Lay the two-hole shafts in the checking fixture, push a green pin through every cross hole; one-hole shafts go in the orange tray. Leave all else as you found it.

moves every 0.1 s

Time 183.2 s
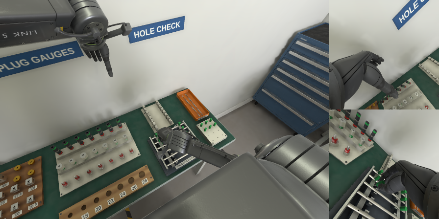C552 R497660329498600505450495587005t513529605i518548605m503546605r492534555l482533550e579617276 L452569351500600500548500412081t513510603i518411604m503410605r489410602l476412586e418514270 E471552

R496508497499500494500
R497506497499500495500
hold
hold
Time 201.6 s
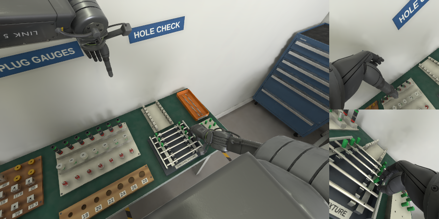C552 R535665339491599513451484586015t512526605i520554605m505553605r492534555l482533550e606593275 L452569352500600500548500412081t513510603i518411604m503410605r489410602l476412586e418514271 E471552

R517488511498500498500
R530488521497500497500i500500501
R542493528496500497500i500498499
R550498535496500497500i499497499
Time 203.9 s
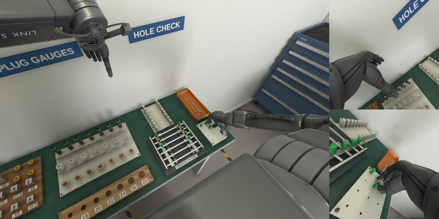C552 R562666357496600506451493587015t512526605i520553606m505553605r492534555l482533550e610573291 L452569351500600500548500412081t513510603i518411604m503410605r489410602l476412586e417514270 E471552

R500509498
R500511498
R500512498
R500508498
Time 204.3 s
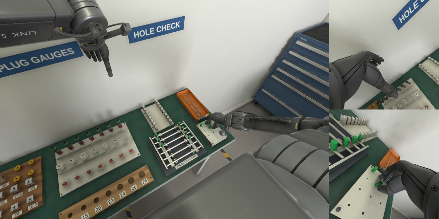C552 R563669357496600506451493587015t512526605i520553606m505553605r492534555l482533550e609576291 L452569351500600500548500412081t513510603i518411604m503410605r489410602l476412586e417514270 E471552

R500504499
hold
hold
hold
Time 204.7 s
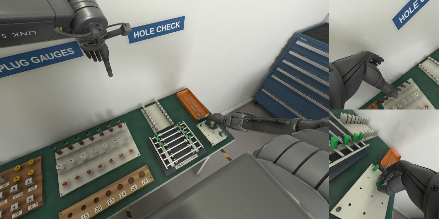C552 R563671357496600506451493587015t512526605i520553606m505553605r492534555l482533550e608577291 L452569351500600500548500412081t513510603i518411604m503410605r489410602l476412586e417514270 E471552

Rt501504500i498495500m498494500
Ri498494500
hold
Ri499497499
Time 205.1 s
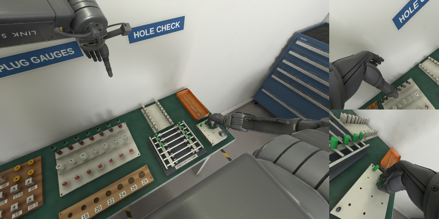C552 R563671357496600506451493587008t513528605i518549606m504548605r492534555l482533550e608577291 L452569351500600500548500412081t513510603i518411604m503410605r489410602l476412586e417514270 E471552

Rt500503499i499496498m500499500
Rt500504499
Rt500505499i500495497
Rt500506498i500494497
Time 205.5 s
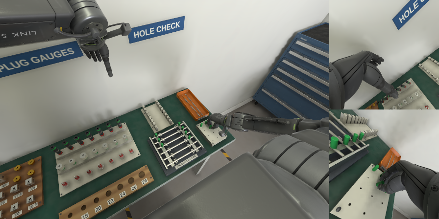C552 R563671357496600506451493587006t512529605i517548605m504547605r492534555l482533550e608577291 L452569351500600500548500412081t513510603i518411604m503410605r489410602l476412586e417514270 E471552

Rt501507498i500494498
Rt501508498i500494499m500499500
hold
hold
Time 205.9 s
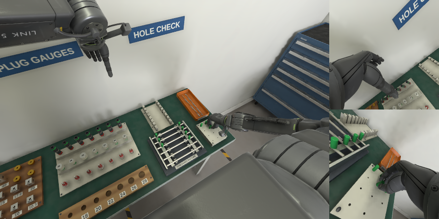C552 R563671357496600506451493587005t512530605i518548605m503547606r492534555l482533550e608577291 L452569351500600500548500412081t513510603i518411604m503410605r489410602l476412586e417514270 E471552

hold
R500497498
R500493498
R500486498
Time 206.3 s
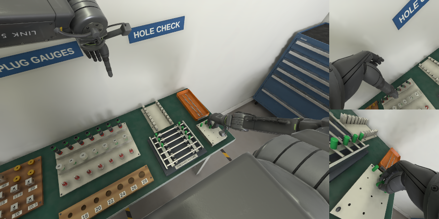C552 R563670357496600506451493587005t512530605i518548605m503547606r492534555l482533550e609577291 L452569351500600500548500412081t513510603i518411604m503410605r489410602l476412586e417514270 E471552

R499479498
R497470496
R491464494
R479466487e506474503
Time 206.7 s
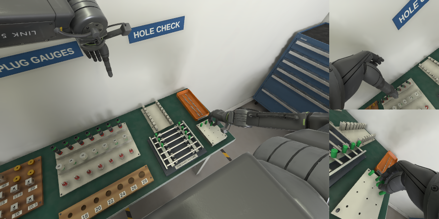C552 R561661356496600506451493587005t511530605i518548605m503547606r492534555l482533550e611570291 L452569351500600500548500412081t513510603i518411604m503410605r489410602l476412586e417514270 E471552

R466471480e503488500
R454481473e500506496
R447489469500500500500e497523492
R443495466e493537489
